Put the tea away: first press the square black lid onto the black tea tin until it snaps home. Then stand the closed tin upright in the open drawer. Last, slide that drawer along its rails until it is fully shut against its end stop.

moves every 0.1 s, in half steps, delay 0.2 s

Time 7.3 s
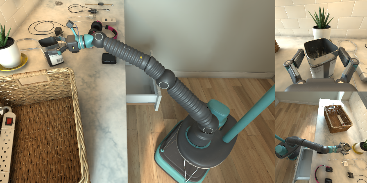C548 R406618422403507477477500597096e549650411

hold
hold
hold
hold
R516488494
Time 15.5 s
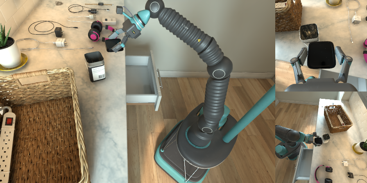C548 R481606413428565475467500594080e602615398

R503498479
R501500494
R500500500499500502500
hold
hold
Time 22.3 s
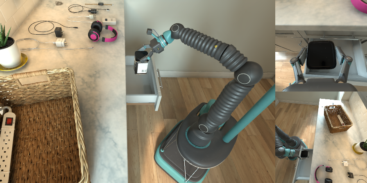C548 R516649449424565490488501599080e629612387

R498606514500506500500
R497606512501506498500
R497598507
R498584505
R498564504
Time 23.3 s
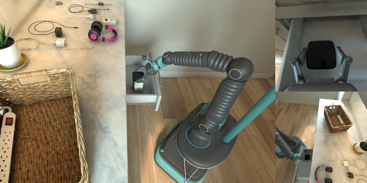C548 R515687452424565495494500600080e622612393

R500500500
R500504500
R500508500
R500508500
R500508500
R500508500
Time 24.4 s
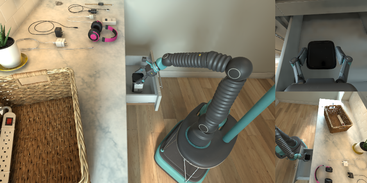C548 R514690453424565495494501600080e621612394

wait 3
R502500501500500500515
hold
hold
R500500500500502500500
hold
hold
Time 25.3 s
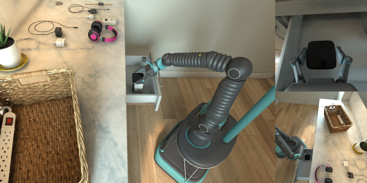C548 R515690453424565495494501600085e621612394

R501498498
R509480500
R519460502500500500496
R538442504499500502500
R555436505499498506481
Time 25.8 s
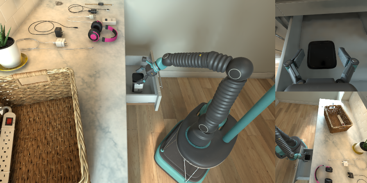C548 R516687453424565495494500600095e624612392

R578448511500500511500
R596470516498500514463
R606486519499500517500
R607498520500500520460
R600518521499500522500
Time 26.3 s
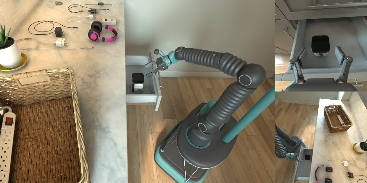C548 R535675455419558495494501600062e632613380

R593542522498500523460
R573566522498500523474
R551578518499500522483
R510570511500500515500
R474552504500500509500
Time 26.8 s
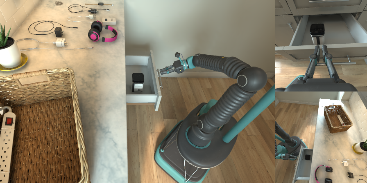C548 R558684461408540495494500600003e627612384

R459530499
R463512499
R462502496
R455500497
R436500496
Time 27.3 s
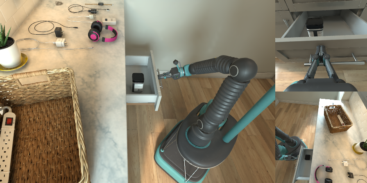C548 R552694461406534495494500600000e625612393

R421500495
R409500497
R406500495
R404500494
R402500494
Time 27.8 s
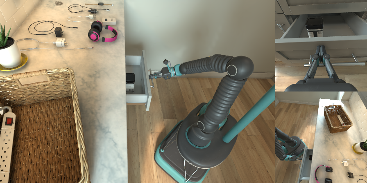C548 R533694460406535495494500600000e621613398

R401500495
R403500496
R406500495
R410498495
R425498495
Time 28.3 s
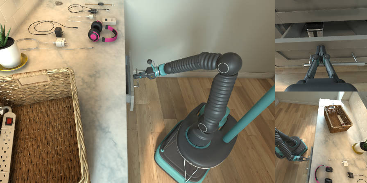C548 R507694459406535495494500600000e611615406

R442498498
R455500497
R461500498
R472500499
R480500500
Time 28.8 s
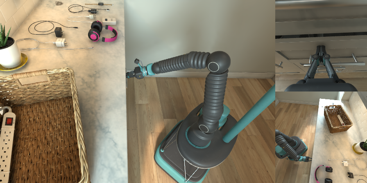C548 R490694458406534495494500600000e603617409

R485498500
R487500499
R492500499
hold
hold
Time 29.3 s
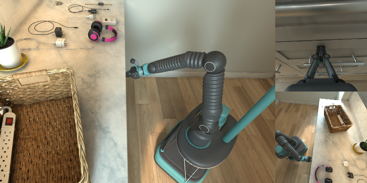C548 R485694457406534495494500600000e600618410

R522496501500500500510
R545490503499500497539
R568478504500500489500
R577468504501500478540
R577462504501500472540
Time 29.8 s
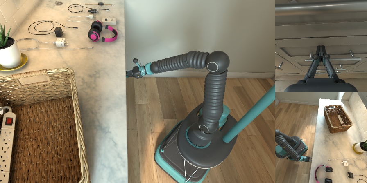C548 R494692458407537495494500600000e606616407

R568466504502500470540
R555472505502500475540
R538478504501500483540
R521490503500500491529
hold
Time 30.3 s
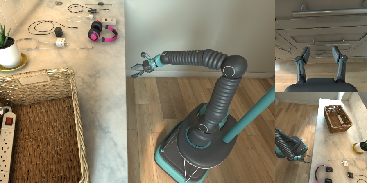C548 R510684459417556495494500600085e619613397

R500500500
hold
hold
hold
hold
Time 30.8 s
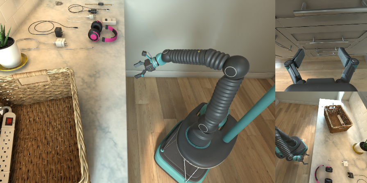C548 R511683459418557495494500600095e619613397

hold
hold
hold
hold
hold
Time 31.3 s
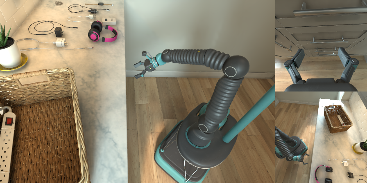C548 R511683459418557495494500600095e619613397

done
